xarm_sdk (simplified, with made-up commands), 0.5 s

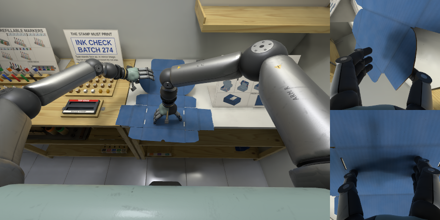R 516 -9 17, 0 1 -100, 0 100 1, 126, tips 0 -76 144, 23 73 146, 0 75 146, -23 74 147. L 738 112 121, 40 -72 -57, 17 67 -73, 60, tips 0 40 145, 23 -38 147, 0 -38 147, -23 -38 147. Base. Head 1 55. Camera 125 2 668, 57 1 -82, 1 -100 0
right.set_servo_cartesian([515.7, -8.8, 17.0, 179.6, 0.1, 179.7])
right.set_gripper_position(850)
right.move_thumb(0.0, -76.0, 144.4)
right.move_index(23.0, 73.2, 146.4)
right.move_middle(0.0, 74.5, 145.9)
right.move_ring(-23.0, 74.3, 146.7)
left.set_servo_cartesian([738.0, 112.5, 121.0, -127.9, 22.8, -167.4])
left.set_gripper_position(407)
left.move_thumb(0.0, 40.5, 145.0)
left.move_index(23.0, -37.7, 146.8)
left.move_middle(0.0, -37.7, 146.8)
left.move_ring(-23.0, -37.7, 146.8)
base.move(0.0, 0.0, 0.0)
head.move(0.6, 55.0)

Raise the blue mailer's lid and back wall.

right.set_servo_cartesian([515.6, -10.0, 7.4, 180.1, 0.1, 179.8])
right.set_gripper_position(796)
right.move_thumb(0.0, -69.0, 147.0)
right.move_index(23.0, 69.2, 148.3)
right.move_middle(0.0, 71.7, 147.1)
right.move_ring(-23.0, 72.4, 146.7)
left.set_servo_cartesian([679.6, 113.8, 151.5, -135.9, 48.1, -187.4])
left.set_gripper_position(391)
left.move_thumb(0.0, 38.4, 144.9)
left.move_index(23.0, -37.8, 146.9)
left.move_middle(0.0, -37.8, 146.9)
left.move_ring(-23.0, -37.8, 146.9)
base.move(-0.1, 0.1, 0.0)
